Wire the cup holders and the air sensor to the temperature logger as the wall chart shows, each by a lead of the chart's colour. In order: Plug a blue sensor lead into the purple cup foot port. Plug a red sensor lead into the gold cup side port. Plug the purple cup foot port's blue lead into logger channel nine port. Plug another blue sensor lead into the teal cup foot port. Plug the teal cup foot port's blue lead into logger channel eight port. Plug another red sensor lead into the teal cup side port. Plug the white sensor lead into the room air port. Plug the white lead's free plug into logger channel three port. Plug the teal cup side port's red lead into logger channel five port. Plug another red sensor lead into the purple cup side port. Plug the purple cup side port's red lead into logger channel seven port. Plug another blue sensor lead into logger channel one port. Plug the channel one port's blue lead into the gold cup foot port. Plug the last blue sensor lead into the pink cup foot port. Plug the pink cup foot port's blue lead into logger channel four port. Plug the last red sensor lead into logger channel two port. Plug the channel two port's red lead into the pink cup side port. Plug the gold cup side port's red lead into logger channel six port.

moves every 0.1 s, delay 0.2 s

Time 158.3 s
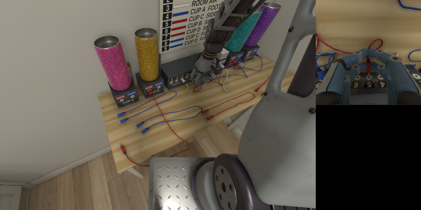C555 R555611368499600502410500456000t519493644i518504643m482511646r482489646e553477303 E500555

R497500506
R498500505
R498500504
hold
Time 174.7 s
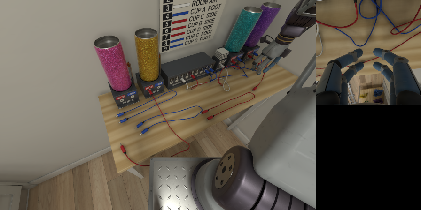C555 R638603380504600501598496519022t518481646i518519646m482519647r482481646e590492310 E500555

R502506477501552503500
R502506480500546502500
R502507485499537502500
R501509491499524501500
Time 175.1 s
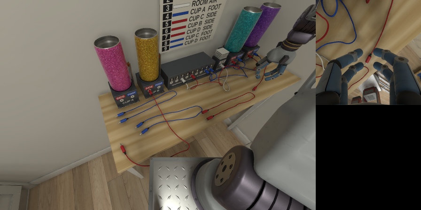C555 R639605371501600501587500450022t518481646i518519646m482519647r482481646e592489306 E500555

R500510493500513500500
R499507497500505500500
hold
hold
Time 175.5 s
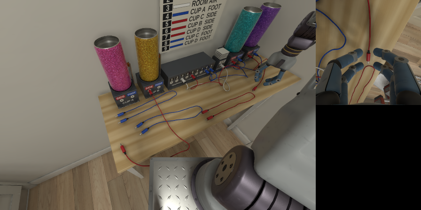C555 R639608367500600500572500431022t518481646i518519646m482519647r482481646e593490306 E500555

hold
hold
R501509500500503500500i500499500m500499500r500501500
R502519501500506500500t500505499i500493498m500492498r500508498
R502525501500506500500t500501500i500499500m500499500r500501500
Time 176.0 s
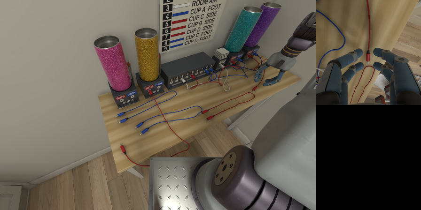C555 R639609368500600500571500430022t518481646i518519646m482519647r482481646e593490306 E500555

R502523501t500503499i500497499m500496499r500504499
R501520500500501499500t500508497i500489496m500489496r500511496
R501515500t500502501i500499501m500498501r500501501
R500507500t500501502i500499502m500499502r500501502
